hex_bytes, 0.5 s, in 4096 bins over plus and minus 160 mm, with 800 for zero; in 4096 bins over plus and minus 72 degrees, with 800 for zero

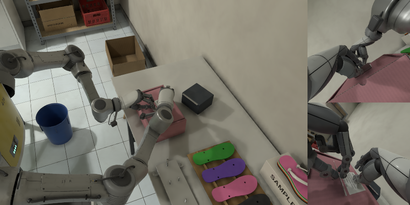R 52 938 881, 11 79 60, 15 -61 78, 19, tips 16 33 134, 25 69 136, 7 69 135, -11 43 71. L -17 942 838, 73 64 25, -60 77 -22, 0, tips 17 -44 135, 26 -59 135, 7 -58 134, -11 -46 60. Base. Camera 1063, 0 74 67, 100 0 0

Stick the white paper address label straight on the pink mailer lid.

775850836800800800BAF7FC7F47FA8008008008008008008008008007FF7CB804800800800DC87EC8907EF7FE7B28018017A380D7FF80983F800800800
